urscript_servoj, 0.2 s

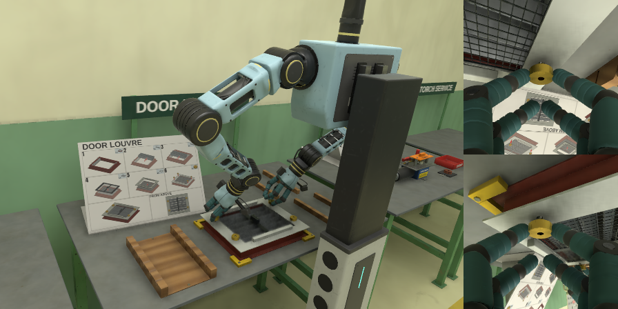R joints 27 32 -101 109 -5 -44 -44, 232 44 73, 28 53 -80, -88 47 0, 19, tips 18 -18 131, 19 17 131, -19 10 128, -19 -11 128. L joints 3 68 -81 122 -22 -65 26, 249 293 72, 51 18 -84, -32 95 0, 20, tips 19 18 131, 19 -18 131, -19 -9 128, -19 9 128. Torso joints 893. Base. Camera -606 924 685, 73 -59 -35, -60 -79 9
servoj([0.4729, 0.5620, -1.7667, 1.9001, -0.0938, -0.7717, -0.7637]) # right
rq_move(211) # right
set_thumb([0.018, -0.018, 0.131]) # right
set_index([0.019, 0.017, 0.131]) # right
set_middle([-0.019, 0.010, 0.128]) # right
set_ring([-0.019, -0.011, 0.128]) # right
servoj([0.0606, 1.1923, -1.4206, 2.1314, -0.3892, -1.1346, 0.4554]) # left
rq_move(210) # left
set_thumb([0.019, 0.018, 0.131]) # left
set_index([0.019, -0.018, 0.131]) # left
set_middle([-0.019, -0.009, 0.128]) # left
set_ring([-0.019, 0.009, 0.128]) # left
set_torso([0.893])
set_base([0.000, 0.000, 0.0000])

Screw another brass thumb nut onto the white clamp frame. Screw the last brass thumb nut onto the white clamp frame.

servoj([0.4696, 0.5600, -1.7664, 1.8877, -0.0972, -0.7625, -0.7615]) # right
rq_move(245) # right
set_thumb([0.018, -0.013, 0.130]) # right
set_index([0.020, 0.009, 0.128]) # right
servoj([0.0584, 1.1828, -1.4216, 2.1189, -0.3929, -1.1312, 0.4575]) # left
rq_move(244) # left
set_thumb([0.019, 0.014, 0.129]) # left
set_index([0.019, -0.009, 0.128]) # left
set_base([0.000, 0.000, 0.0003])
